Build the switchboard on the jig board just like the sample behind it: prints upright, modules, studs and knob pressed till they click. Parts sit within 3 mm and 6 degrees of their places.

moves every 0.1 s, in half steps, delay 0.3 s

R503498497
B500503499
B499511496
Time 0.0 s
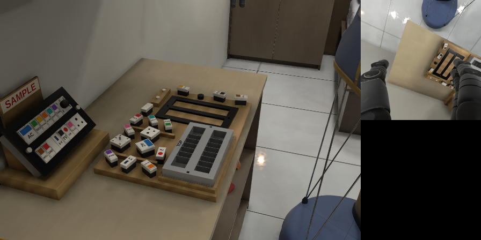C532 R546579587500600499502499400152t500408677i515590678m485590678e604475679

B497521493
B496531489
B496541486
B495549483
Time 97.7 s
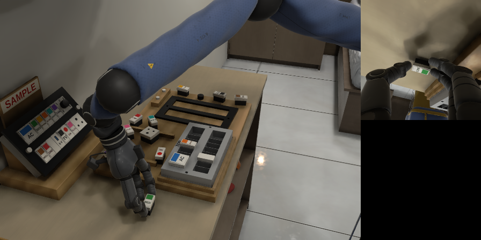C532 R474662419530595493503507600048t500464677i515531677m485537679e547553480

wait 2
R503492500
R503482500
R503466500
R501458499
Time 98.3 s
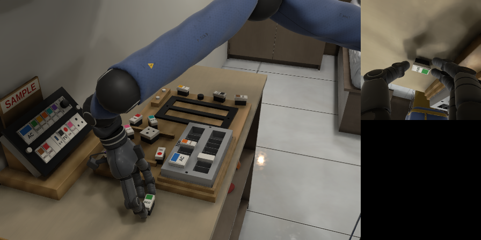C532 R474662419530595493503507600053t500461677i515536678m485538678e547553480

R503464500500506500500
R503476500500516497500
R503490503499538496500e488512545
R504498501497560494500e477528592
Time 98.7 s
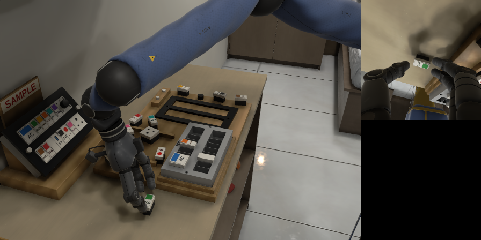C532 R474655419529595492504507600053t500461677i515536678m485538678e549549480

R504496504499576493500m500499500
R506496503499582493500
R507496502500582492500
R507496502502582490500
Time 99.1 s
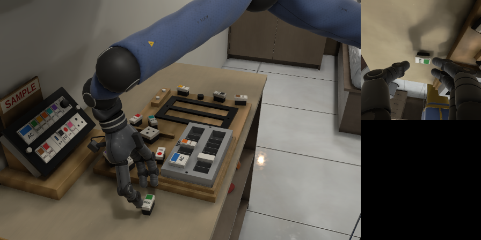C532 R474653419529594484531507595053t500461677i515536678m485538678e547551491

R507498499502582490500
R506498497502582490500
R506498497504582490500
R506496497507584487500
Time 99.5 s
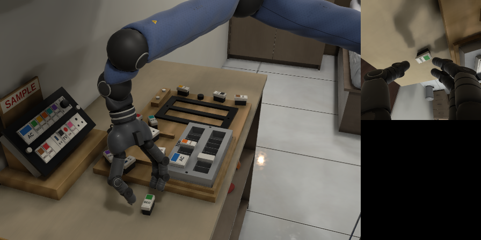C532 R475653420520593469581503559053t500461677i515536678m485537678e544563517

R506496497507584487500
R506498497509586486500
R507498496510588485500e496510493
R506498494513588485500
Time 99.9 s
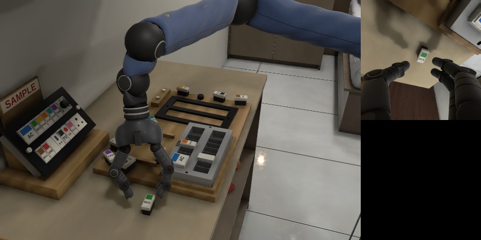C532 R476653420503593465599493491053t500461677i515537678m485537678e544575534

R504496493513590485500
R504498493514590483500e492482446
R504498496517586483500e501436429
R503496494519584482500e511404414
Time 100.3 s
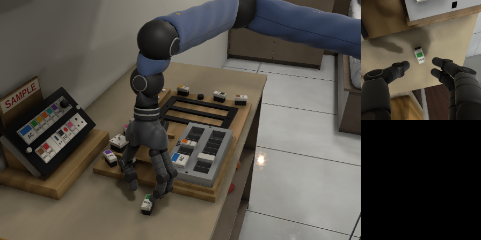C532 R476653419493596474571486431053t500461677i515537678m485537678e543576530

R503496494519580482500e519400401
R501498499517574483500e520416400
R500496500513554490500e517442420
R500496500509530494500e512466446
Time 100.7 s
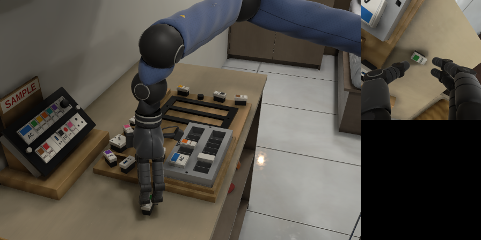C532 R477653419493599488519490402053t500461677i515537678m485537678e544563518

R501498499503512497500
R501498499501504499500
Re502496490
hold
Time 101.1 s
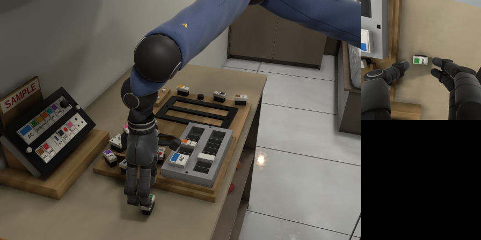C532 R477653419500600500477499403053t500461677i515537678m485537678e548549502

Re503494494
hold
hold
hold
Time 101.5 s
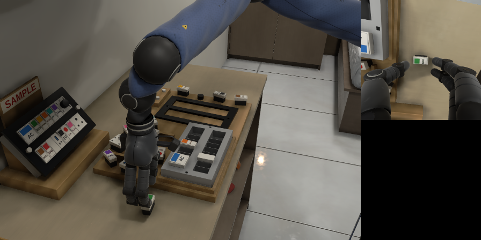C532 R477653419500600500476500403053t500461677i515537678m485537678e549547500

R503502500e500500497
R504510501500498500500e501496496
R503522500e502498493
R503530500t500504500i500497500m500496500e497508494
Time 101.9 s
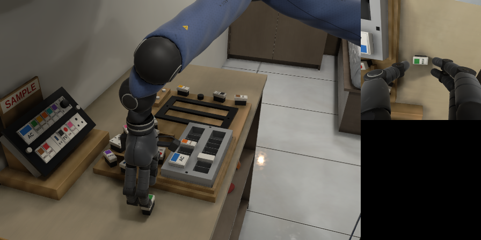C532 R477653419500600500476500403053t500461677i515537678m485537678e549546500

R503530500t500510500i500496500
R501524499t500505500m500496500
R501512499t500505500i500496500m500496500
Rt500501500i500496500m500496500
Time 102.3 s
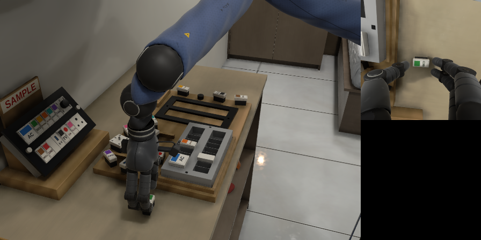C532 R477658419501600500477500403052t500462677i515536678m485536678e549546499

Rt500501500i500501500m500496500
R501500499t500503499i500499500m500499500
R501500499t500506498i500497499m500498499
Rt500509498i500495499m500496499
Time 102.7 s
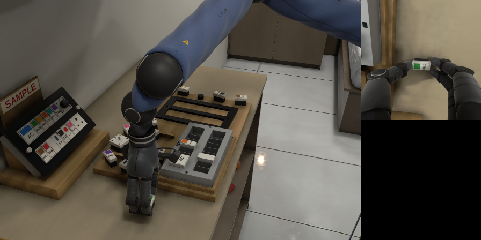C532 R477661419500600500477500403042t500468677i515532678m485532678e548548500

Rt500508498m500495499
Ri500495499
Ri500494499m500494499
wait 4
R504488501500494500500
R511472512500482500500
R523444533500460500500
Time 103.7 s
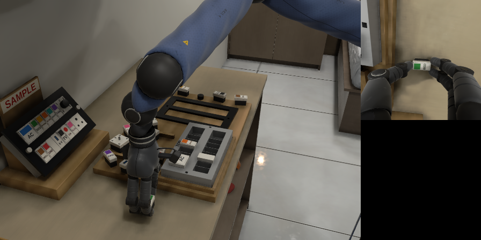C532 R477661419500600500477500403040t500470676i515532678m485531678e548548500

R536422554500438500500e540424547
R547416572500418500500e554410562
R554424582500406500500e560412568
R554450584499402499500e557426567
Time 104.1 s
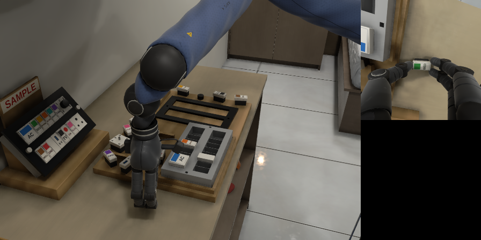C532 R479655423500600500492500400040t500470676i515532678m485532678e551542504

R554478584500402497500
R550494577501410499500
R543496564501424499500
R529498542501448499500e525476526
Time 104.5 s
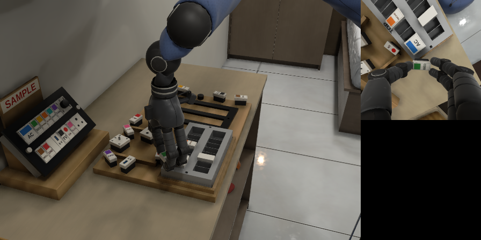C532 R490640440499600499557500418040t500470676i515532678m485532678e564522519

R517502523501472499500e513488510
R507508507501488499500
R503510500
hold
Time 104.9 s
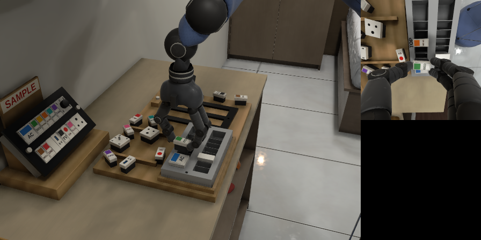C532 R499640455499600500592500461040t500470676i515532678m485532678e573514530

hold
R501498499500500500500
R501498499
hold
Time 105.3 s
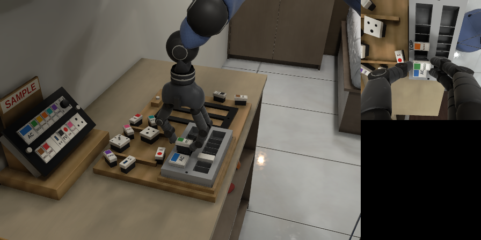C532 R500642456500600500594500466040t500470676i515532678m485532678e573514530

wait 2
R500498497t500510497i500491498m500491498
R499500496t500512497i500490498m500490498
R497508497t500513496m500489497
R497514497497500500500
R500516497
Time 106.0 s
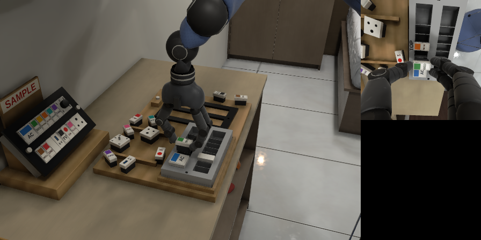C532 R499642456500600500594500466039t500470676i515532678m485531678e573514530

R501516499
R503516497
R503516497
R501514499
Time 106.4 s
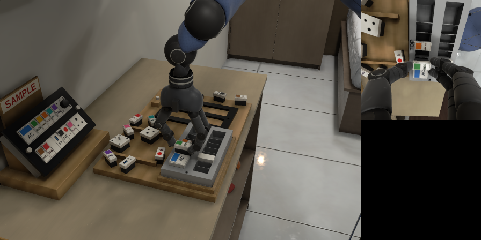C532 R499645456500600499594499466039t500470676i515532678m485531678e571517531

R501512499
hold
hold
hold
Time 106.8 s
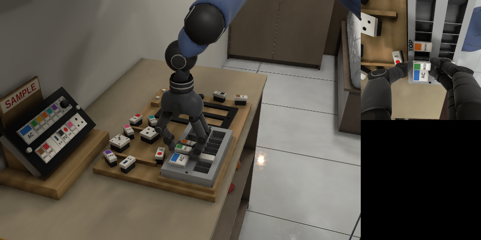C532 R499648456500600499594499466038t500470676i515532678m485531677e570518532

hold
Rt500509498i500492498m500492498
R503498497t500503499i500497499m500497499
R503490497t500499500i500501500m500501500
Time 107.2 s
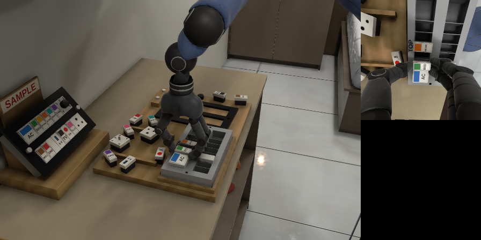C532 R499649456500600499594499466039t500470676i515532678m485531677e570518532

R503480497t500498500i500502500m500502500
R507470496501500499500i500503500m500503500
R514470495500500497500m500502500e510486493
R527478491499500493500t500497500i500501500
R537486486497500489500
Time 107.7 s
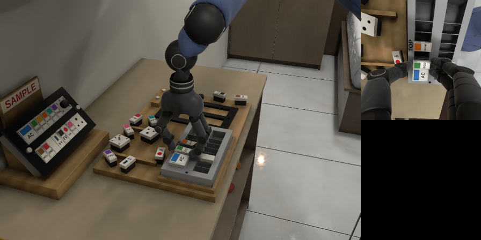C532 R499646455500600499594499466042t500468676i515533678m485532678e571518532

R534494486497500489500t500497500
R526498489497500491500
R516502493
R507506496
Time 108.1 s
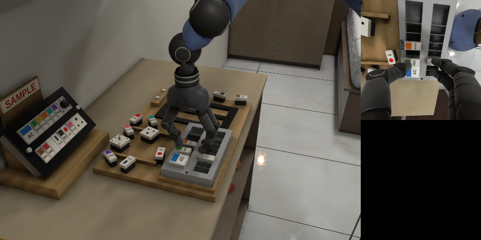C532 R505643454506600498594493466046t500465676i515535678m485534678e573515532

R503514497
R500520497
R500526500
R500534500500500497500t500496502
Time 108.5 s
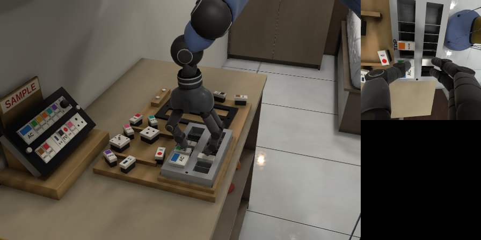C532 R508644453509600497594490466047t500464676i515535678m485534678e572516533

R500536500t500494503
R501534499t500492504
Rt500490505
R506524497t500488505
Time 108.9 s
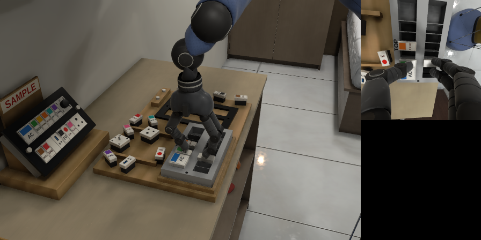C532 R507647453507600497594492466041t500470673i515535678m485534678e571518533

R507512499t500486505e493508498
R509500497t500485505
R507498499t500485505
R504496499t500486504
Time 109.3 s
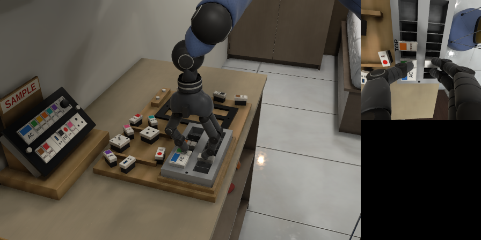C532 R507647453506600497594493466041t500471674i515535678m485534678e571518533

Rt500487503
Rt500489502
Rt500491501
hold
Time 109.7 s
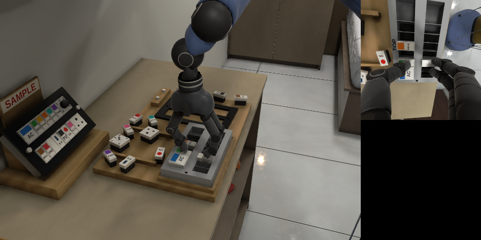C532 R508645452508600497594491466049t500462678i515535678m485534678e572517532

R500502500t500504500i500496501m500497501
R503492506499498499500t500508498i500496500m500496500
R505484517499494499500t500509498i500495500m500496500
R512484541500484500500t500509498i500494500m500495500
R520490564499472501500m500495500
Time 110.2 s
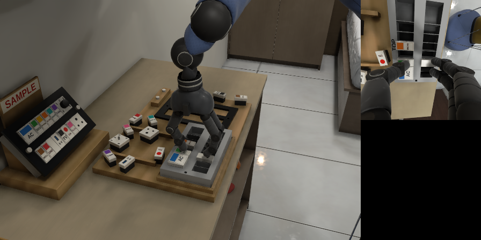C532 R508645453509600496594490467046t500464678i515532678m485532678e572516533

R524494585499464501500t500501500i500499500m500499500e540478550
R527498599499460501500t500504499i500497499m500497499e543480556
R528498601499458501500t500501500i500498500m500498500e537502578
R528498601499458501500t500505499i500496499m500496499e528522595
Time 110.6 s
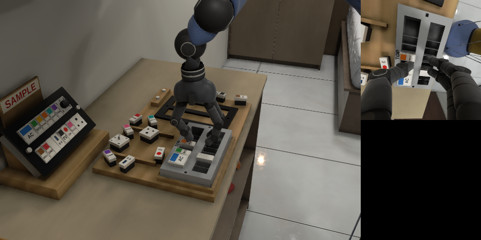C532 R511643464509600497598490482033t500472676i515527678m485527678e576514539

R527498602499458501500t500509497i500493498m500493498e529530597
R527498602500458503500t500499500i500501500m500500501e532534597
R528498601500458503500i500502501m500502501e536542598
R529496600500458503500e542536590
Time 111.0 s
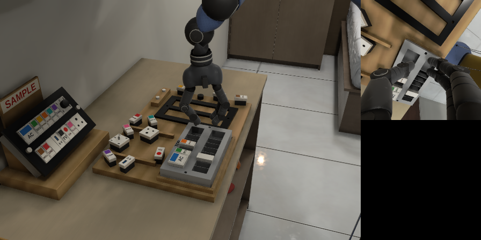C532 R517643487508600498599492514027t500475676i515525678m485525677e586513557

R528498601501458504500t500498501e551520576
R528496601501458504500e558506563
R528496601500456503500e558520569
R527498602501456504500e558538577
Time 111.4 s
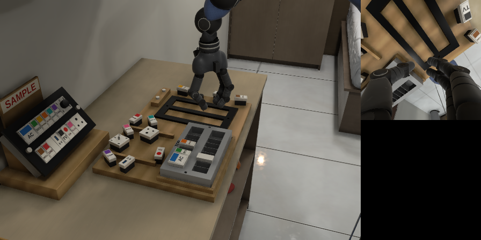C532 R523643510506600498589496545029t500473676i515525678m485525678e595520579

R527498602501458504500
R527498594501462504500
R523498575501468504500
R516502554501476501500
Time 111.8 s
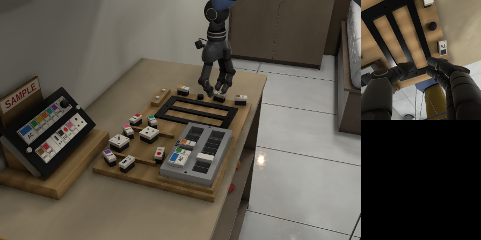C532 R529643537502600499567499574030t500473676i515525678m485525678e614526599

R508512528503488500500e513508513
R503522509503496500500e497508506
R501520499e493510504
R501510499e496510504
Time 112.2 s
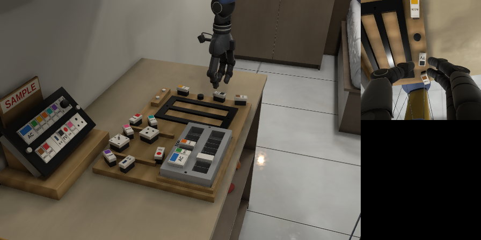C532 R533644549500600499553501585029t500473676i515525678m485526678e622529606

R501502499e499506504
hold
hold
hold
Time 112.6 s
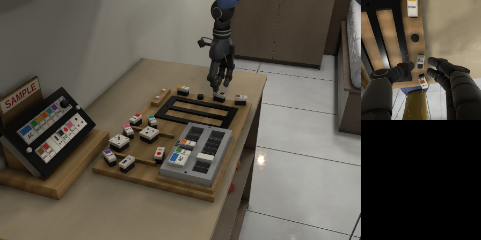C532 R533648550500600500552500585029t500473676i515525678m485526678e621530606

hold
hold
hold
R501496496
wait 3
R504502496
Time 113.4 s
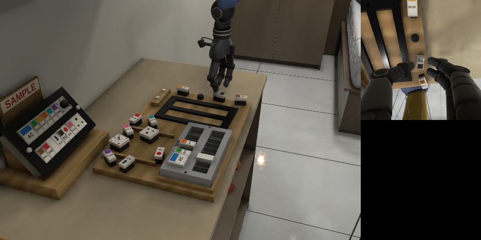C532 R533648550500600500552500585029t500473676i515525678m485526678e621530606

R506508494
R504520496500502500500
R504530496t500504500i500496500m500496500e490532515
R503528497i500495500e491534517
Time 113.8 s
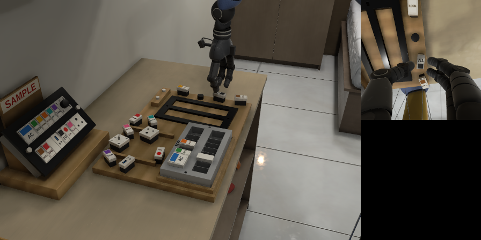C532 R533649550500600500552500585029t500473676i515525678m485526678e621530606

R501520499t500505500i500495500m500495500
R503508497t500505500i500495500m500495500
Rt500504500i500495500m500495500
Rt500499500i500499500m500499500
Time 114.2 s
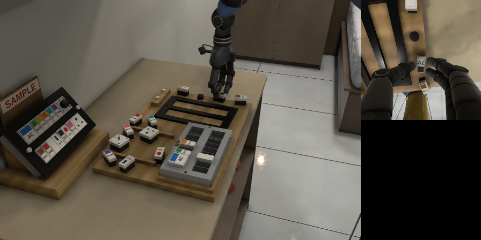C532 R533655549500600500553500585022t500477676i515521678m485522678e619535608

Rt500503499i500498499m500499499
Rt500506497i500496498m500497498
R500498497t500509497i500494498m500495498
hold
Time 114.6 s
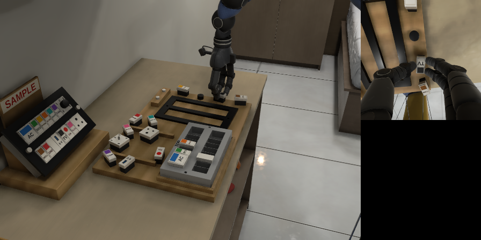C532 R534655549500600500553500585020t500478677i515520678m485520678e619536608

hold
R500484492500506500500i500494498
R499468482500516500500
R494446456500538500500
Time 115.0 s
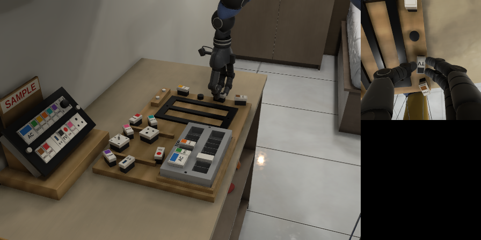C532 R533656549500600500553500585018t500480676i515519678m485520678e619536608

R490430432500562500500e479468467
R487444421501572501500
R489470419500574500500
R490486421500576500500e452498468
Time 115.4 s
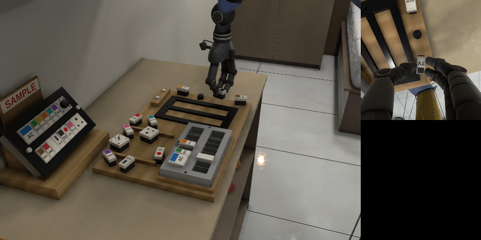C532 R532647543500600500570500572018t500480676i515519678m485520678e618533606

R487494421500576500500e450498462
R489496419500576500500e450502462
R489498416500578500500e448506464
R489496416499580501500e448508464
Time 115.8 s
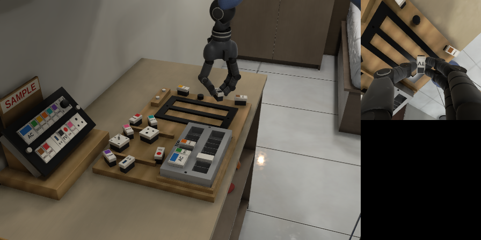C532 R529641523500600501599500515018t500480676i515519678m485520678e606528595

R489498416499580501500e448508461
R489498416500578500500e448510458
R487498415500578500500e448512455
R487496415499580501500e450512454
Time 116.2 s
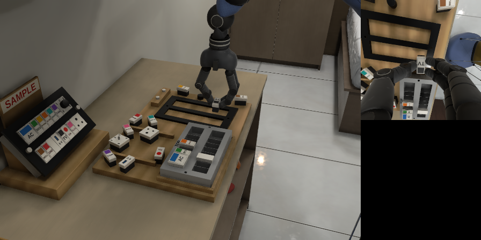C532 R526641507500600501593500463018t500480676i515519678m485520678e597528588

R487496415499582501500e448514452
R487498415500582500500e449516450
R487498412500582500500e450516445
R487498412499582501500e454512444
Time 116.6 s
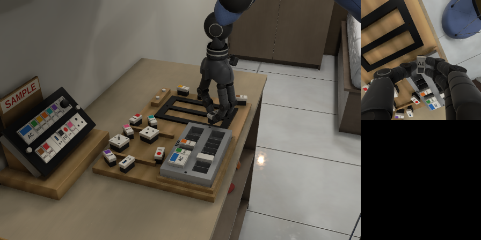C532 R523641489500600500555500417018t500480676i515519678m485520678e586529577

R487498418499578501500e471482433
R491500428500568500500e490456426
R497500450500546500500e495470449
R499502476499524501500
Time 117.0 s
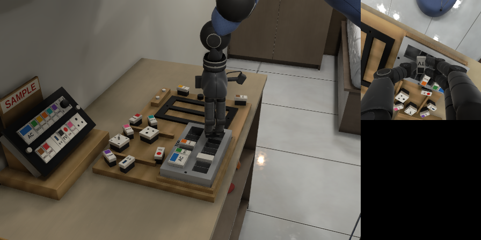C532 R520641470500600500496500400018t500480676i515519678m485520678e575531563

R497506494
R500508500
R503504497
hold
